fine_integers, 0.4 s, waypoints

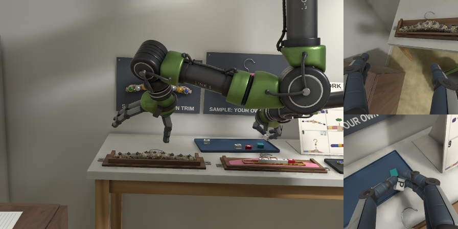R 417 -246 78, 41 -64 -65, -87 -48 -8, 9, tips 0 -14 145, 12 10 145, -12 14 147. L 415 338 169, 65 -2 -76, -45 -82 -36, 126, tips 0 75 145, 12 -74 147, -12 -74 147. Base. Camera -402 922 422, 75 -63 -20, -64 -77 4
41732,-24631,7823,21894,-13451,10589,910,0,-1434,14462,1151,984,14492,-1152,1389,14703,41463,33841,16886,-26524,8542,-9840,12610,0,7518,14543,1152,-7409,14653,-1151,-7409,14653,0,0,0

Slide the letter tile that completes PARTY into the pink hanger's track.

39948,-19051,9329,26065,-6762,14271,0,0,-985,14308,1151,994,14539,-1152,716,14485,41457,33834,16894,-26519,8540,-9845,12610,0,7520,14542,1151,-7410,14652,-1152,-7410,14652,9,-1,1
